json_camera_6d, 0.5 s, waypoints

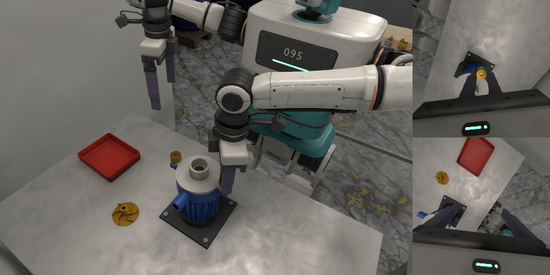R -122 -134 754, -2 72 69, 20 -68 71, 128. L 47 107 621, -2 72 69, 5 69 -72, 27. Base. Camera 708, 2 -72 -69
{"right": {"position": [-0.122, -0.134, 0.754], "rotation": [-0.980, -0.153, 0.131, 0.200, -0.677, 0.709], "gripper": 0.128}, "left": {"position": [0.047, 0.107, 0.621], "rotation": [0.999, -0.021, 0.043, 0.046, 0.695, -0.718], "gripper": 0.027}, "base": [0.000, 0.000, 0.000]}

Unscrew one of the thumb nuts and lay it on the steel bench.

{"right": {"position": [-0.122, -0.133, 0.754], "rotation": [-0.980, -0.148, 0.132, 0.198, -0.679, 0.707], "gripper": 0.128}, "left": {"position": [0.043, 0.107, 0.621], "rotation": [0.412, -0.629, 0.659, 0.911, 0.298, -0.285], "gripper": 0.000}, "base": [-0.001, 0.000, 0.000]}
